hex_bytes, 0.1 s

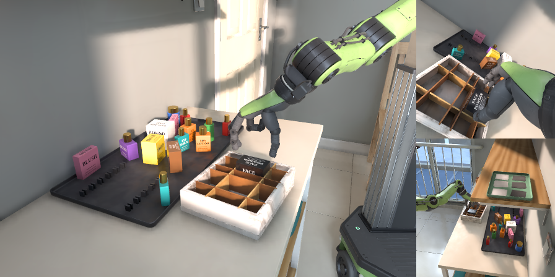R 99 300 611, -1 100 0, -87 -1 50, 70, tips 15 4 124, 24 88 126, 7 89 125, -10 41 64. Base. Camera 1189, -1 41 91, 100 1 0

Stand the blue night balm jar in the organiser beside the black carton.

86678D7F27FF7F474064880081A8008007E78008007DA800800800800800800800
